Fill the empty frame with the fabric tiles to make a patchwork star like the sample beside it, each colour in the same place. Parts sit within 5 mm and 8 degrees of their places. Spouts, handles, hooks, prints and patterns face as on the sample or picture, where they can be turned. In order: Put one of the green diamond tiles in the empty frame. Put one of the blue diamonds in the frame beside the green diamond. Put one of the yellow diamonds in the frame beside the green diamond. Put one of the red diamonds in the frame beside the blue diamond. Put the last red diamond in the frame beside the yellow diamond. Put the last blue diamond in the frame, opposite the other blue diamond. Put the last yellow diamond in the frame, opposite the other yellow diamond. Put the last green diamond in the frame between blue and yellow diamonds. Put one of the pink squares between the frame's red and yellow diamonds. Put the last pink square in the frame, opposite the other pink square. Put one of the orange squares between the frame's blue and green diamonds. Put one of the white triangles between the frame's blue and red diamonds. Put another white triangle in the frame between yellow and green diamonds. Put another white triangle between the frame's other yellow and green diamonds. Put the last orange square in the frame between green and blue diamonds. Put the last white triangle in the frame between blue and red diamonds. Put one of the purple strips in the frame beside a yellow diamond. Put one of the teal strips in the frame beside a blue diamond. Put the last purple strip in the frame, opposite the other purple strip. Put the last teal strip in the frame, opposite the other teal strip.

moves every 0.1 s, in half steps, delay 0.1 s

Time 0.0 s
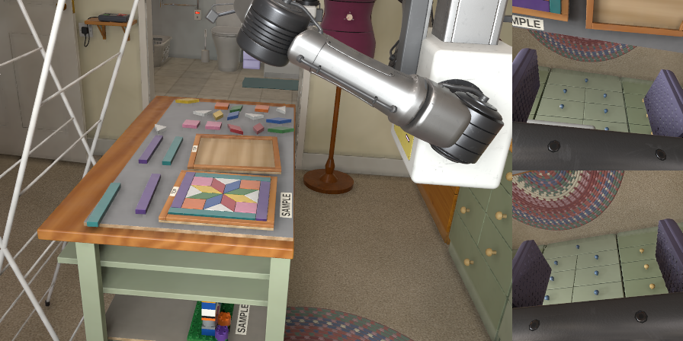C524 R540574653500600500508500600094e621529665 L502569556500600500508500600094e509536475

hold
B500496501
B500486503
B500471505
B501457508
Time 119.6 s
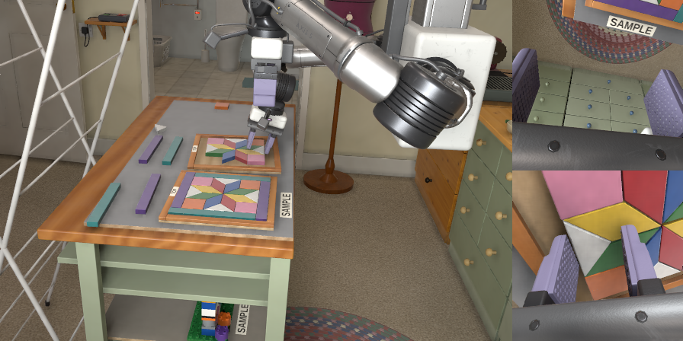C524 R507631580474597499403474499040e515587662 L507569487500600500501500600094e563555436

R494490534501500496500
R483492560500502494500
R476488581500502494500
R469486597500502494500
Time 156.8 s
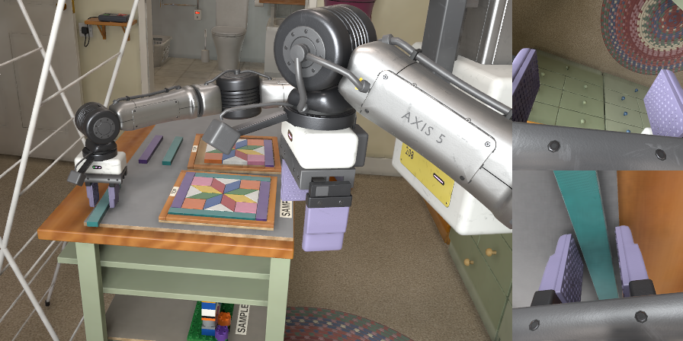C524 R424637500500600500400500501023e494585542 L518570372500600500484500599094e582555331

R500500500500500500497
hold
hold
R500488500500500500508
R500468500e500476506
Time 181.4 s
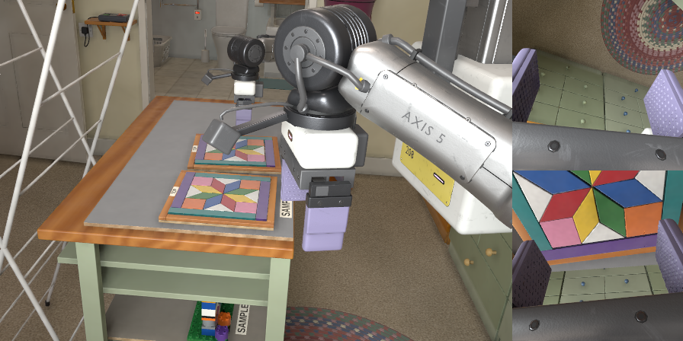C524 R497614581500600500498500600094e564573627 L518570372500600500484500599094e582555331

hold
hold
hold
hold
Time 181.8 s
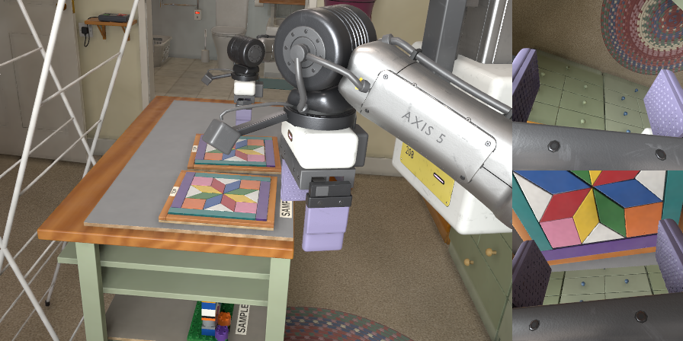C524 R497614581500600500498500600094e564573627 L518570372500600500484500599094e582555331

hold
hold
hold
hold
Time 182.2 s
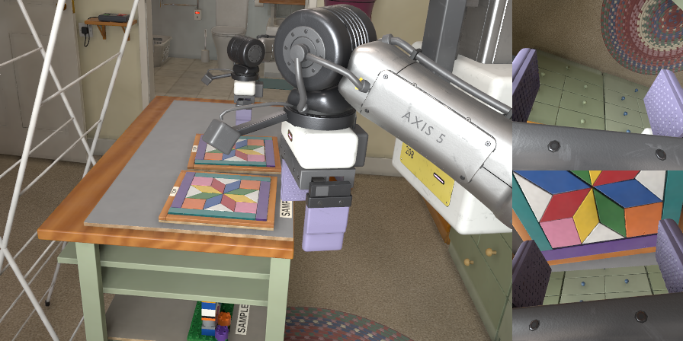C524 R497614581500600500498500600094e564573627 L518570372500600500484500599094e582555331

done
